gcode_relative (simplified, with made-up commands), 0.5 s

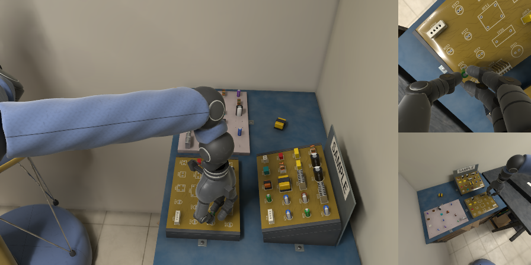R 300 -872 67, 5 3 -100, 100 -5 5, 4, tips 0 -15 177, 15 13 179, -15 9 177. Base. Camera -195 -1270 928, 55 50 -67, 68 -73 0

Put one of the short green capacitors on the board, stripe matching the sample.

G91 G1 X-0.4 Y-1.0 Z-13.7 A0.2 B-0.1 C-1.0 S0.2
